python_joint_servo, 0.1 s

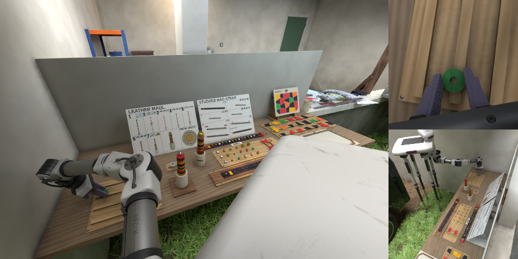R joints 42 96 -105 75 -101 96 133, 829 -165 809, -9 -46 -88, -98 18 1, 31. Torso joints 576. Base. Head -51 30. Camera 227 -70 1392, 55 -67 -50, -77 -63 0
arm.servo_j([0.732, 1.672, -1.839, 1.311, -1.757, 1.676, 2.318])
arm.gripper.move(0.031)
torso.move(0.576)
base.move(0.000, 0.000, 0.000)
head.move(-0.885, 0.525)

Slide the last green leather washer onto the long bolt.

arm.servo_j([0.783, 1.725, -1.808, 1.366, -1.727, 1.706, 2.307])
arm.gripper.move(0.026)
